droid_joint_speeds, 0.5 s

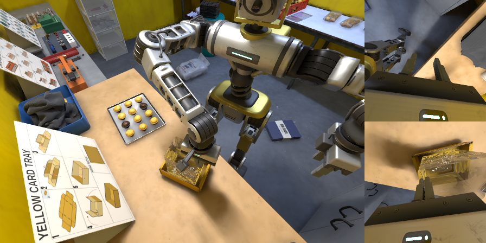R joints 105 0 -111 79 -70 73 61, 441 53 124, 0 0 -100, 20 -98 0, 2. L joints 137 89 -119 132 -78 103 -37, 287 341 212, 0 0 -100, 99 16 0, 44. Torso joints 490. Base. Camera 669 180 689, -47 -40 -79, -60 80 -4

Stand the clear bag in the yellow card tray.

[0.00, 0.00, 0.00, 0.00, 0.00, 0.00, 0.00, 0.57, 0.00, 0.00, 0.00, 0.00, 0.00, 0.00, 0.00, 0.60, 0.000, 0.000, 0.000, 0.000]
